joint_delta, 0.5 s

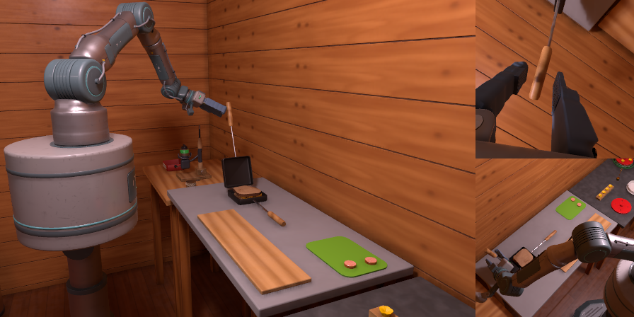R joints -63 54 85 90 -51 -69, 534 565 345, 88 1 -48, -18 93 -32, 47. Torso joints 454. Base. Camera 250 -1153 568, 20 95 -24, 98 -21 0

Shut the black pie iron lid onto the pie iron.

R536521476479524500490
